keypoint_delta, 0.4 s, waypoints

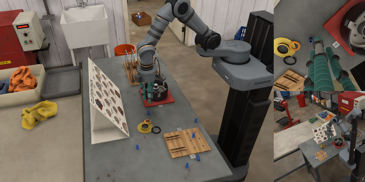R 16 776 957, 1 100 1, -19 0 98, 31. Base. Camera 1753, -4 60 80, 100 6 0

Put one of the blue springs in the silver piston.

R499533475499501500499501500 B500500500
